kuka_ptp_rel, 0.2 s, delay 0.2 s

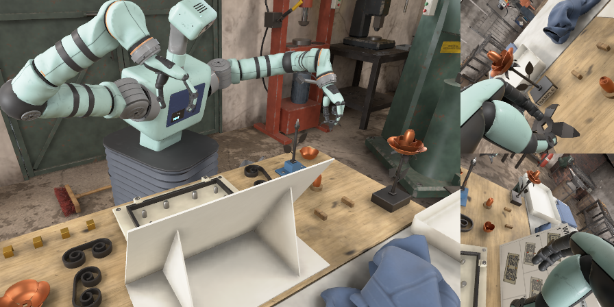R joints 151 114 -91 119 147 -103 49, 400 -321 333, 0 0 -100, 91 41 0, 50, tips 13 8 104, 18 70 105, 4 70 105. L joints 96 68 -58 99 103 -80 54, 618 169 184, 3 -1 -100, -91 42 -3, 10, tips 13 -24 104, 13 -56 105, 6 -36 58. Torso joints 138. Base. Camera 891 -830 576, -49 73 -47, 83 56 1

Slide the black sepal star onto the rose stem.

R: GRIP(49.5)
L: PTP_REL {A1 3.28, A2 0.47, A3 -0.74, A4 6.28, A5 1.49, A6 -2.79, A7 8.06}
L: GRIP(0.0)
